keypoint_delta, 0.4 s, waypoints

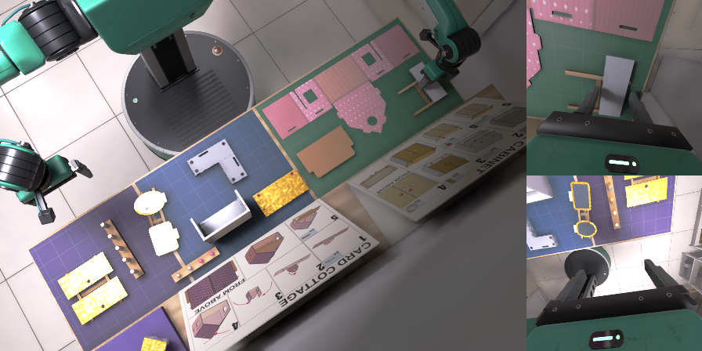R -461 1013 180, 0 100 0, -83 0 -55, 110. L 495 1253 548, 0 100 0, 84 0 54, 57. Base. Camera 1288, 0 98 20, 100 0 0

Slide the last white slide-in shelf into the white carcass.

R500500500500500500500500500 L499516499500500500500500500 B500500500
